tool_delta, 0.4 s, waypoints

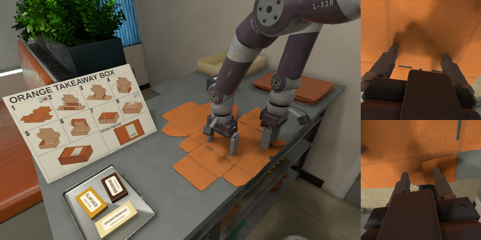R 285 468 529, -6 100 -6, 73 9 67, 50. L 121 483 541, 6 100 5, 67 0 -74, 93. Base. Camera 498, -4 56 83, 100 7 0

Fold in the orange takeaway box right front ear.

R503504474501501500499 L500502512499501499501 B500500500
